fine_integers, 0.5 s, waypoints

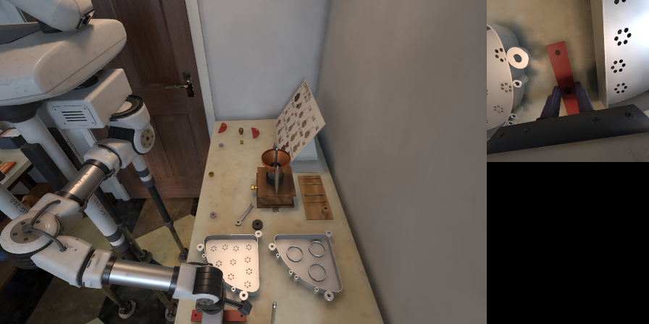R 508 -388 13, -1 1 -100, 1 -100 -1, 28. Base. Camera 622 -595 786, -5 74 -67, 100 2 -5
50751,-38779,1254,-31356,-94,102,2765,0,0,0

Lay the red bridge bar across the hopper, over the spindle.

51431,-36979,7275,-31341,-1132,87,0,-5,-9,-5
